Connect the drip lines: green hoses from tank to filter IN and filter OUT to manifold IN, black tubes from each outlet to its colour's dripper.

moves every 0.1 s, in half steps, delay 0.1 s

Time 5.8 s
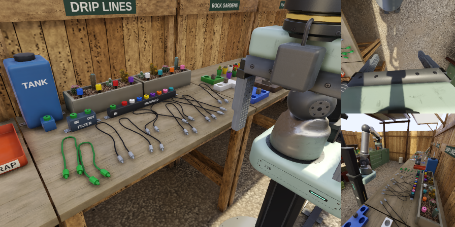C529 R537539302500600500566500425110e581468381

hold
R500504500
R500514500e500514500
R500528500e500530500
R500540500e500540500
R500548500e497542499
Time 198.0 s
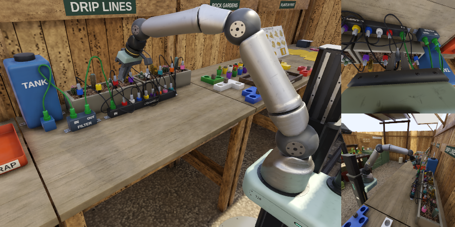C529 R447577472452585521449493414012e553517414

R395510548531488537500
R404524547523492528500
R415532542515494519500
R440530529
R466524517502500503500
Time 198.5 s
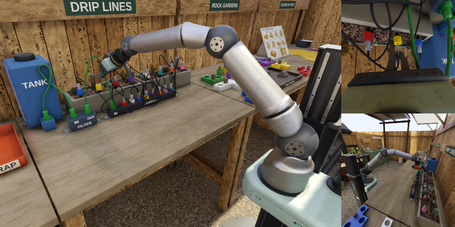C529 R421581484431565532458500409012e542529422

R485512507
R495506503
hold
hold
R500506500503500501500
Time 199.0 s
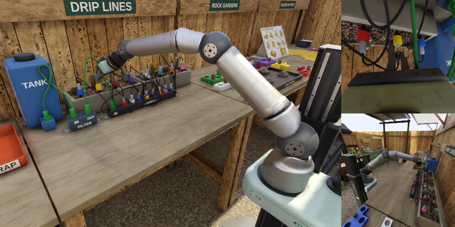C529 R418584486430564532458500409012e538534424

R499510498504500502500
R499512498502500503500
R500516500
R501530502499500498500
R502544499497500495500
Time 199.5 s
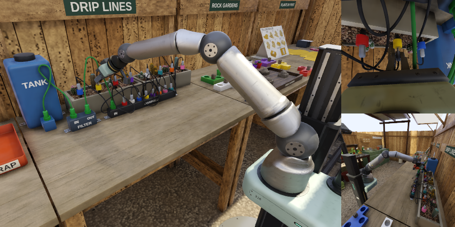C529 R418587485429562533458501409012e538534423

R502554499496500490500
R502562499495500489500
R502562499
hold
hold
R500526500496500490500
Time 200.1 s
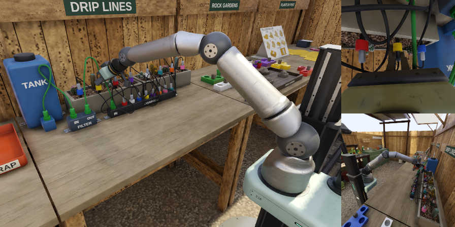C529 R418589485429561534458500409012e538535424

R500502500498500497500
R500496500
hold
hold
R500496500500500500514
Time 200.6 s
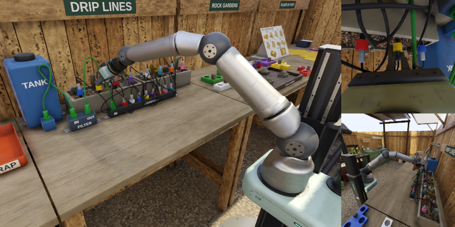C529 R418589485430563533458500409012e538535424

hold
hold
hold
R510494496
R526482488
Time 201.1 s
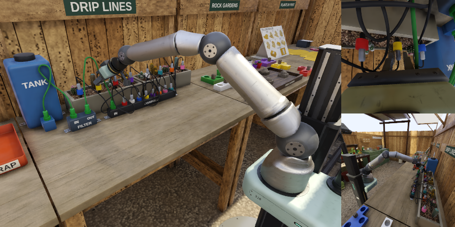C529 R418588485430563533458500409026e538534424

R553470476
R581468463498500497500
R600472453497502492500
R610480449494504487500
R612490448491506482500
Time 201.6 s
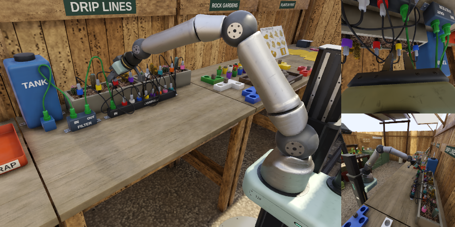C529 R438581476432565533457501410026e552519416

R612498448489506479500
R610508449489506479540
R609516452489506479540
R594520457491506482540
R569518468494504487540
